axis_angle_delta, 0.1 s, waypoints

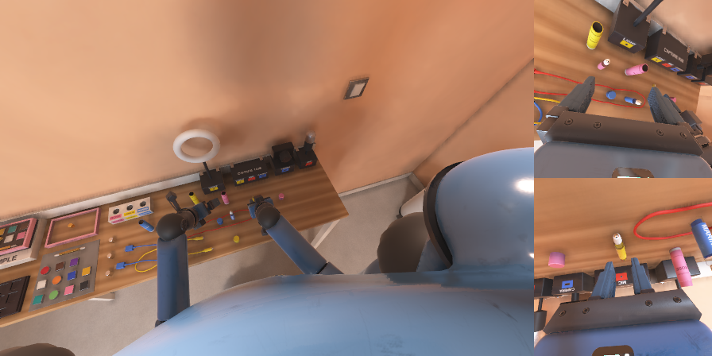R 481 -94 852, 67 4 -74, -6 100 0, 30. L 469 106 939, 54 -28 -80, 6 -93 37, 94. Base. Camera 96 -21 1656, 51 -16 -85, -30 -95 0

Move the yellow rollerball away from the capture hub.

right position: 0.2 0.0 -2.3; rotation: 0.40 -0.10 -0.91 0.8
left position: 0.0 0.0 0.0
base: 0.0 0.0 0.0
